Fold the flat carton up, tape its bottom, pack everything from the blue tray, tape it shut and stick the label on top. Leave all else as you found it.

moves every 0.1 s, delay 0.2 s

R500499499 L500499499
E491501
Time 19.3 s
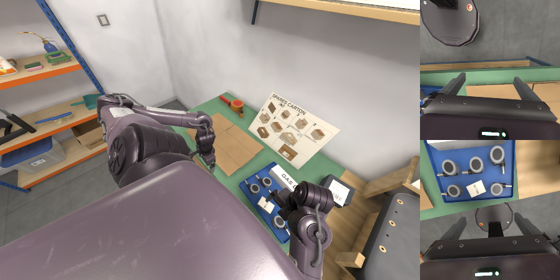C551 R566649276500600500552500414110e539626196 L494670342500600500448500585110e426573334 E559551

E468503
R499500498 E436506
L499499498 E403510
E378512
E364514
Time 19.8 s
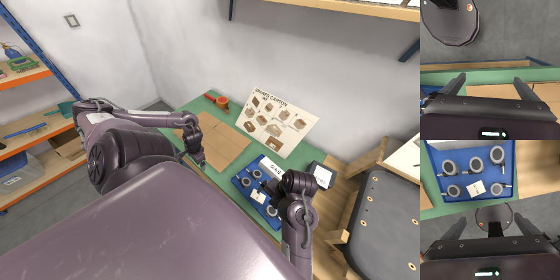C552 R557649287500600500565500424110e544626203 L476669339500600500434500575110e410572320 E549552

E364514
E378512
E405509
E440506
hold
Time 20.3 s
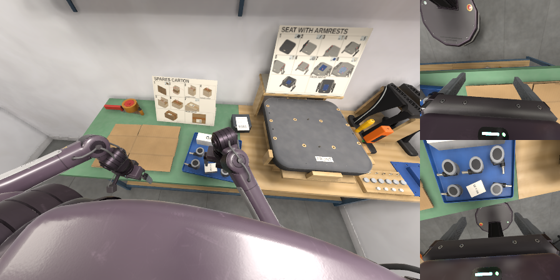C556 R507648312500600500599500484110e551624239 L411668299500600500401500515110e373571242 E509556

hold
hold
hold
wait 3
B500502500
B500506501
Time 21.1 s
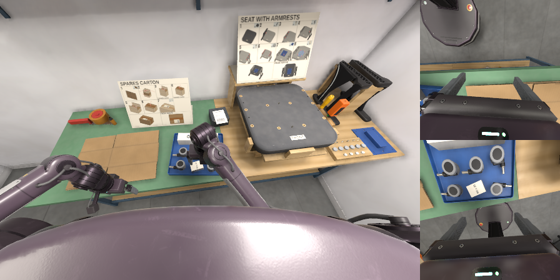C557 R495648312500600500600500500110e549624247 L402668285500600500400500500110e373571223 E500557

B501512502
B502517502
B502522503
B502527504
B502531504
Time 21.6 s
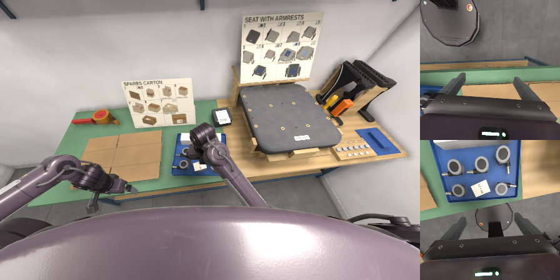C557 R494648312500600500600500500110e550624247 L401668285500600500400500500110e374571223 E500557

B502535505
B503539505
B503543506
B503546506
B503550507
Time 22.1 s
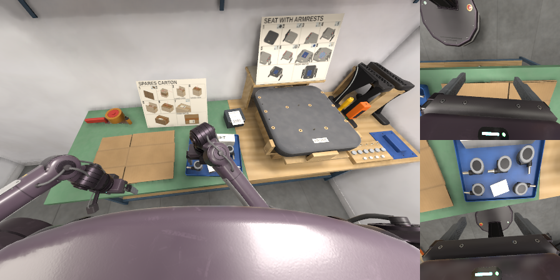C557 R494647312500600500600500500110e551624247 L401668285500600500400500500110e375571223 E500557

B504552507
B504554508
B504556508
B504558508
B504559508
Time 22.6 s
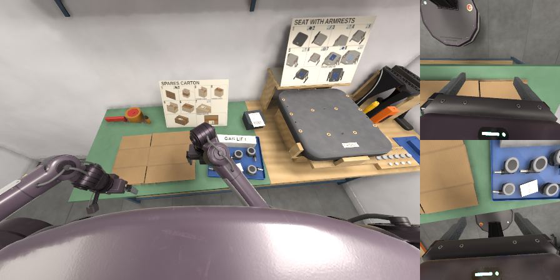C557 R494648312500600500600500500110e552624247 L402668285500600500400500500110e376571223 E500557

B504559508
B504559508
B504558508
B504558508
B504556507
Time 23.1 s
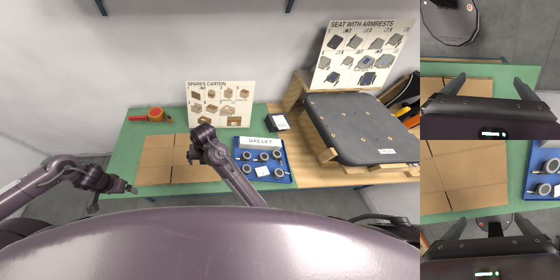C557 R495648312500600500600500500110e553624246 L402668285500600500400500500110e377571223 E500557

B504554507
B503552507
B503550507
B503547507
B503543506
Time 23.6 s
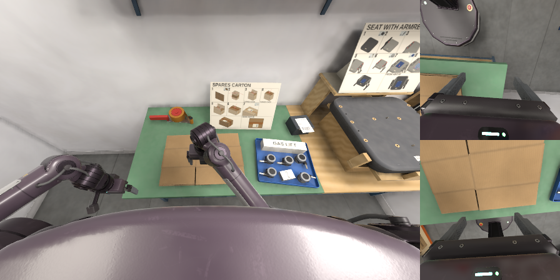C557 R495648312500600500600500500110e553624246 L402668285500600500400500500110e376571223 E500557

B503539505
B503535505
B502531505
B501527504
B501522503
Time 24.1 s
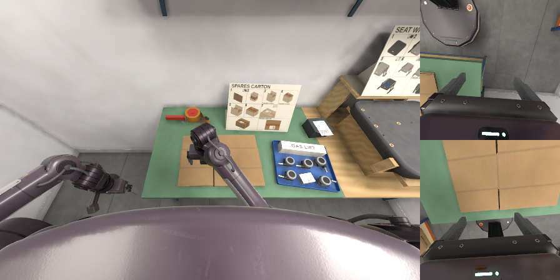C557 R495648312500600500600500500110e552624246 L402668285500600500400500500110e376571223 E500557

B501517502
B501512501
B501506501
hold
hold
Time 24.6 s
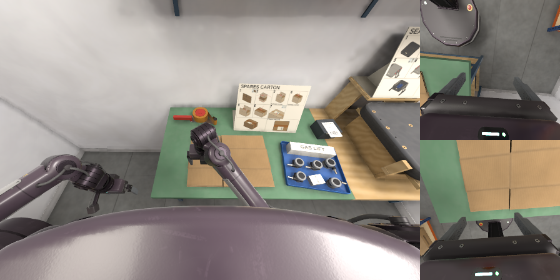C557 R495648312500600500600500500110e551624247 L403668285500600500400500500110e374571223 E500557

hold
hold
hold
hold
hold
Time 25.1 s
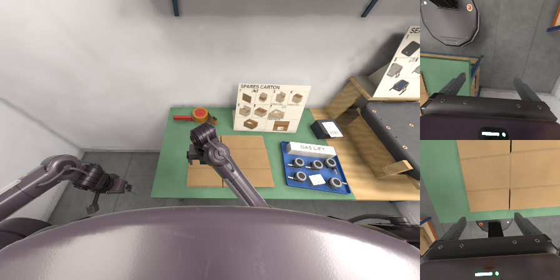C557 R495648312500600500600500500110e549624247 L402668285500600500400500500110e373571223 E500557

hold
hold
hold
L501500499
L503502500500501499500
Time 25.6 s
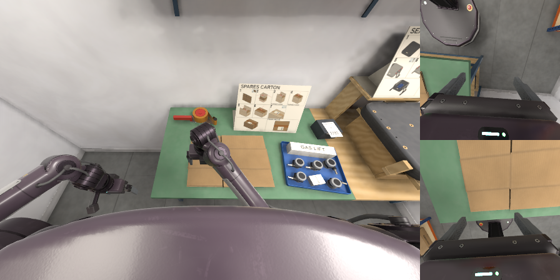C557 R495648312500600500600500500110e549624247 L402668285500600500400500500110e373571223 E500557

L505504501500501498500e502507501
L507504501500501497500e503510500
L509506501500502497500e503510501
L510508502500503496500e503510503
L513508504500504495500e504513504
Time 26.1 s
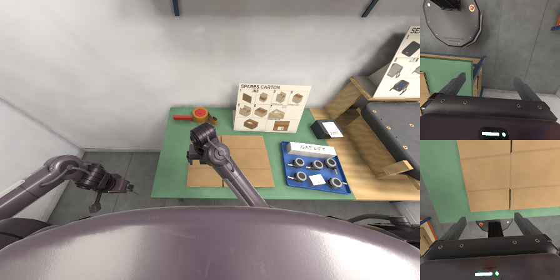C557 R495647312500600500600500500110e549624247 L404670286504600499400504502110e374573223 E500557

L516509505500504495500e505515505
L520510506500505494500
L523511508501507494500
L526511510501508493500
L529511512501509492500e508519514
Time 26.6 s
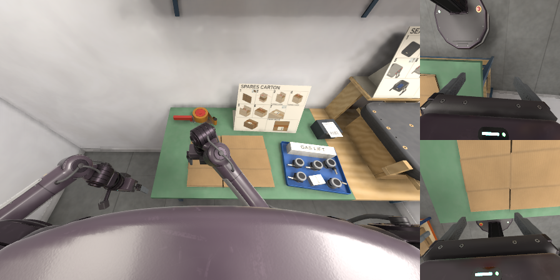C557 R495648312500600500600500500110e549624247 L413676289514599498402514511110e376580225 E500557

L532510514502510492500e508517518
L534509515502511493500e509518520
L536508516503513493500e511518523
L538506518503515493500e511516526
L539504519504516494500e512514530
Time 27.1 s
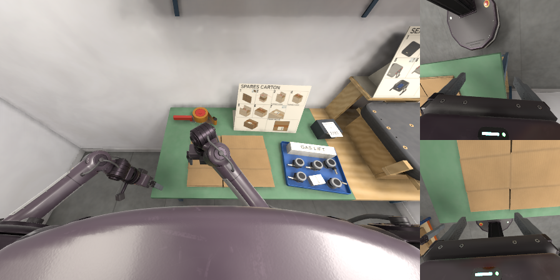C557 R495648312500600500600500500110e549624247 L430682296527596497409527530110e381591234 E500557

L538502520504517495500e513511531
L537500520505517495500e514508533
L535498521505518496500e514505535
L532497520505519498500e514503537
L529496521506519499500e514499537
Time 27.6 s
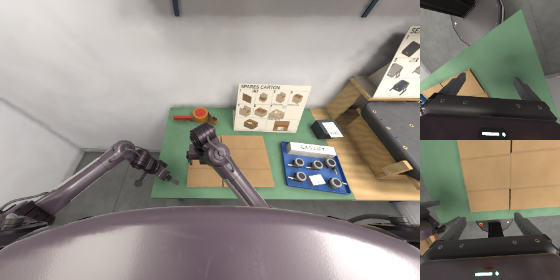C557 R495648312500600500600500500110e549624247 L450684308536593493427533560110e388598250 E500557

L525495521506519500500e515495536
L521494522506519502500e515492536
L516493522507519503500e515490535
L512493522507518503500e514487532
L508492522506516504500e514485530
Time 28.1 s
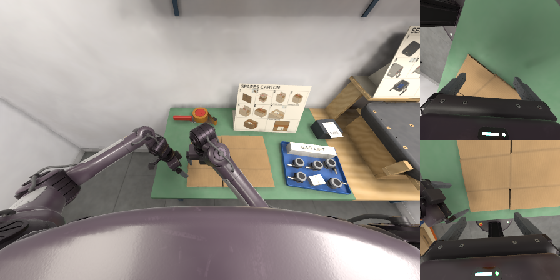C557 R494648312500600500600500500110e549624247 L464682320533594491454525586110e396596270 E500557

L505491522506515505500e513484528
L502490521506515506500e512483526
L499490521506513506500e512483523
L497490520505511506500e511483519
L496491518505510506500e510484517
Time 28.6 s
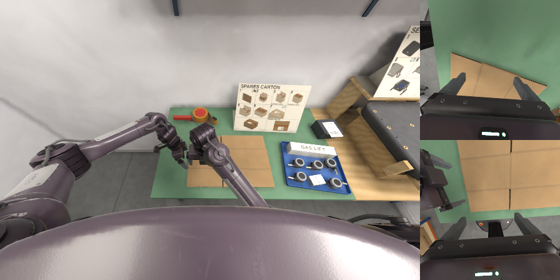C557 R494647311500600500600500500110e549624246 L467677333522597493482511598110e403588285 E500557

L495491516504509506500e509486514
L495491514504507505500e508488512
L496492512503505504500e507490509
L497494509502504503500e506493507
L499496505e504495505
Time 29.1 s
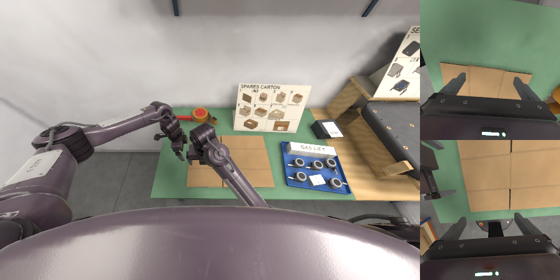C557 R494648311500600500600500500110e549624246 L464673342511599498498502600110e407580294 E500557

L500498502501501501500
hold
hold
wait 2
L501498498
hold
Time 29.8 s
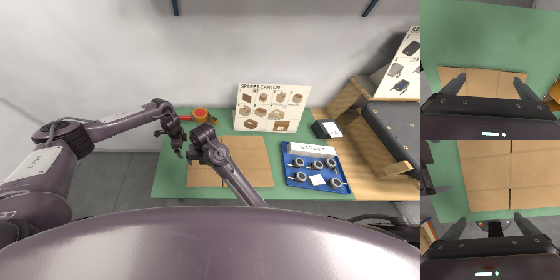C557 R494647311500600500600500500110e549624246 L463672345509600500501500600110e408577296 E500557

L501499498
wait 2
L501499499
R506501501503498500460 L501499499500500500460
R517504506509493500460 L501499499500500500460
R530509512515488500460 L502499499500500500460
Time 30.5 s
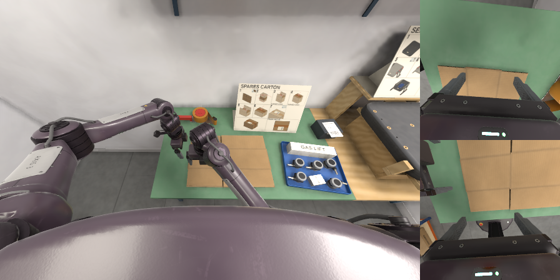C557 R494647311500600500600500500110e549624246 L463672344509600500501500600110e408577295 E500557

R542512517521483499500 L502500499
R548513520526479499465 L502500499500500500460
R551513521527478500500 L501500498500500500460
R552513521525476499500 L500500498501500500460
R554513521522474497500e539479460 L499500499501500500471
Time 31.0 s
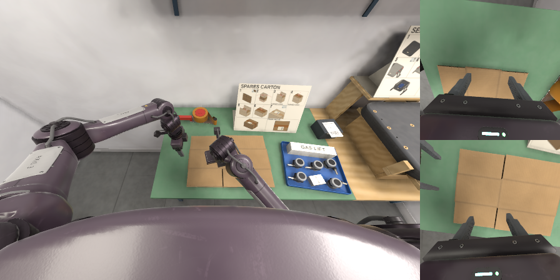C557 R512653319497595531597495525066e572624237 L463672344509600500501500600078e408577296 E500557

R557514519517472496500e528481472
R559516517509472494500e526484494 L500501499
R560518515501472491500e528486518
R561518514494472488500e529486539
R560517511488474486500 L500500500
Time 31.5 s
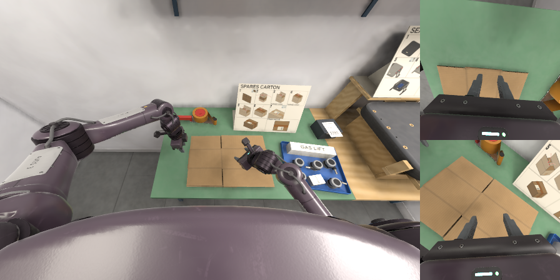C557 R542661331479580556572474564060e595613222 L463672345509600500501500600034e408578296 E500557

R558515508483476483500
R554513506480477481500e512480568 L499500499
R551511506480479481500e508473568
R546508505482482483500e504471559 L499501498
R537505503486487487500e498477545
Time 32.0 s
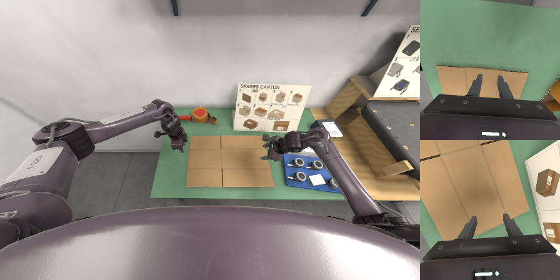C557 R575670337482596524525481595060e607604248 L463673345509600500501500600034e407578295 E500557

R523503501491492491500e495487529
R509501499e496495514
hold
R499499499
hold
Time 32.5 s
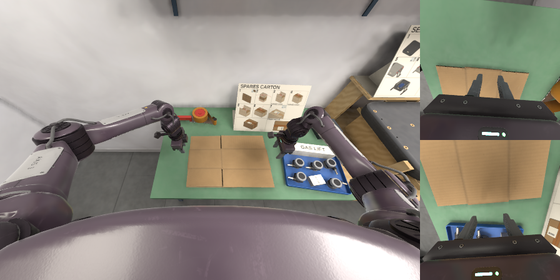C557 R592674338499600500501500600060e608593267 L463673344509600500501500600034e407578295 E500557

hold
R499499499500499500500
hold
L498499499
hold
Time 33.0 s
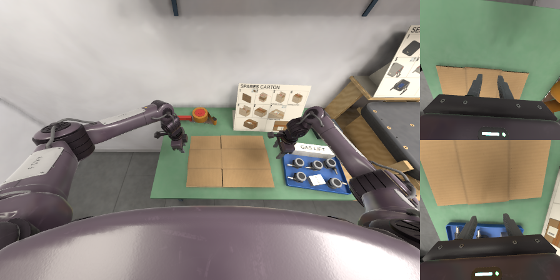C557 R592674339500600500501500600060e608593268 L463673344509600500501500600034e407578295 E500557

hold
hold
R499501499 L499502499
R499507499e498508503 L499508499e503509502
R499515499e499517503 L499516499e503517502
R499521499e498522502 L499521499e503522502
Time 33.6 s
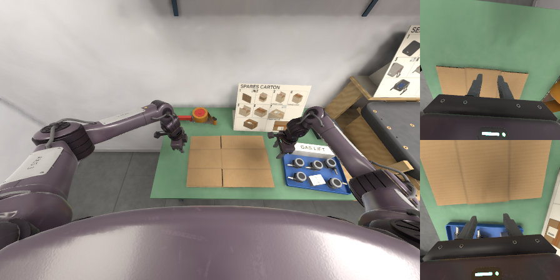C557 R592674339500600500501500600060e608594268 L463674344509600500501500600034e407578295 E500557

R499522499e498522502 L500521500e504522501
R499519499e498521502 L499520499e503521501
R500513499e499518503 L499514499e502517502
Le502509502
hold
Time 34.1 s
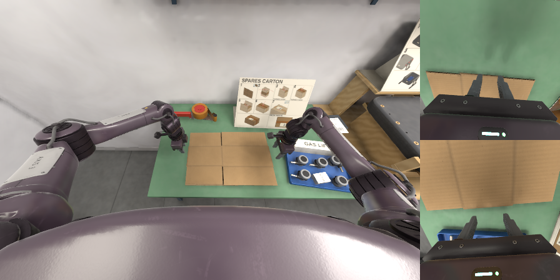C557 R592675339500600500501500600060e607594268 L463674344509600500501500600034e408578295 E500557

R499499498
L499501497
R499500499
R499501499 L499502499
R500510499e498499503 L500511499
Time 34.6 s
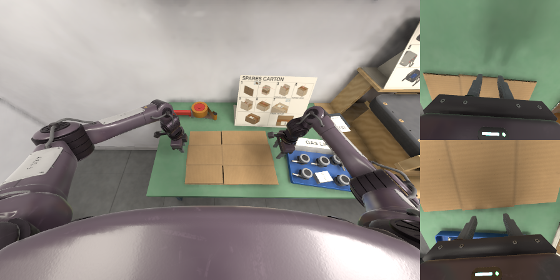C557 R592674339500600500501500600060e608593268 L463673344509600500501500600034e407578295 E500557

R501519499501501499500e498499504 L502521499499500500500
R501517500e497501504 L501519499
R500511500 L500512499
R499506499 L499507499
R499504498 L499504499
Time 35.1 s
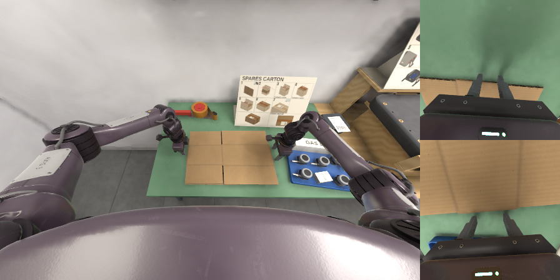C557 R592680339501600500501500600060e607593268 L463680344509600499501501600034e410581295 E500557

R499503499 L499503499
R499503499 L500503499
hold
hold
R493500499 L505502498
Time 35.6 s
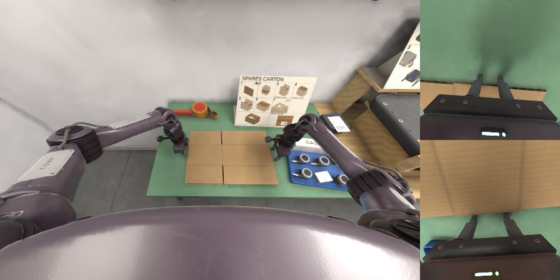C557 R592683339500600501501499600060e607594269 L463683345509600500501500600034e411582296 E500557

R487498499 L511501498
R484497500 L518500498
R485498499 L519500498
R485498500 L519500498
R484498501
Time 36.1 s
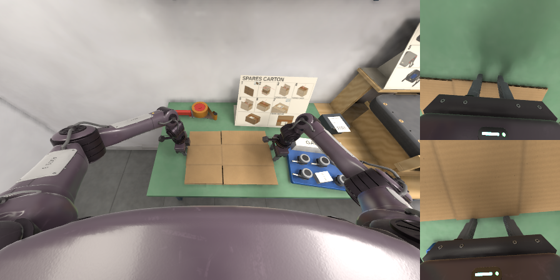C557 R590682339502600500502500600060e606595269 L465683345507600500500500600034e414582296 E500557

R484492501 L519500498
R483486501e500496505
R483480502e503491507 L518500498
R483477502e505488508 L517500498
R483474501e506485508 L515500498
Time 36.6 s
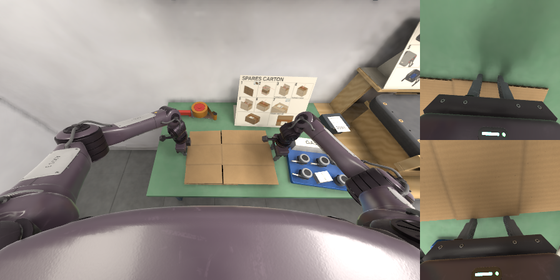C557 R589680338504600500502500600060e607594269 L465683345504600499501501600034e415582297 E500557

R483472501e507482508 L512500498
R482471501e507480509 L510500498
R481471501e507476511 L508500498
R480471500e506472513 L507500498
R478471500e504471513 L505500498
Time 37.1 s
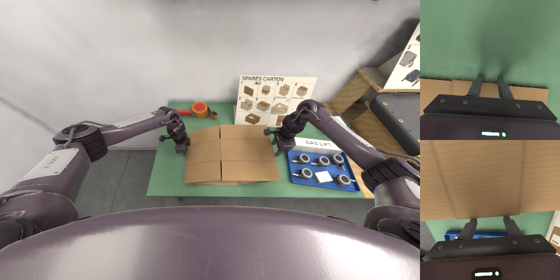C557 R586665339503600500502500600060e612584273 L465683345506600499501501600034e414582297 E500557

R474472500e501471515 L504500498500500496500
R471472500e497471518 L503500498500500494500
R467474500e493474519 L502500498500500490500
R463478500e489479520 L502500498500500487500
R460488499e485485521 L502500498500500484500
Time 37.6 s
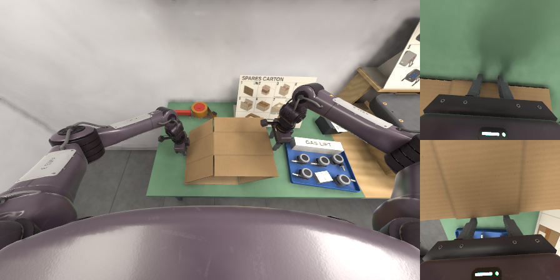C557 R576650339502600500501500600060e614567279 L464682345510600500501500600034e411582296 E500557

R459498499e481488523 L502500498499500482500
R456504499e476491525 L502500499499500480500
R456505500500500501500e474489525 L501500499500500479500
R456506500499500503500e475490522 L501500499500500479500
R458502500500500506500e480490516 L501500498500500480500
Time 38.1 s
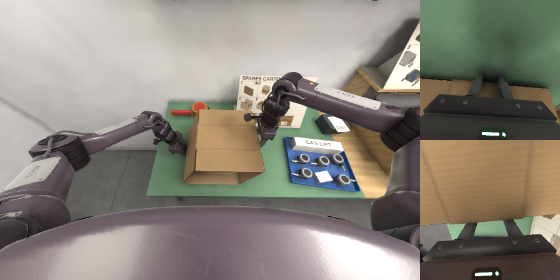C557 R556644340501600501501499600060e607558290 L465682345539592499501500600034e403584289 E500557

R464502499500500510500e489493509 L501500498500500482500
R470502498500500513500e498501502 L501499498500500484500
R474504498500500515500 L502499498500500486500
R476505499501500516500 L502499498500500489500
R482505499501500515500 L503499498500500493500
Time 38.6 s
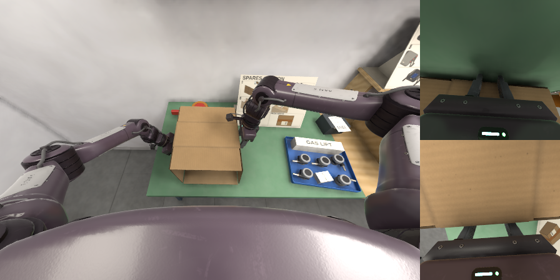C557 R535645339487599500501500600060e600553296 L465680344569572499501500600034e400587283 E500557

R488503499500500514500 L503499499500500496500
R492503498500500511500
R494503499501500508500 L502499499
hold
R499500499500500502500
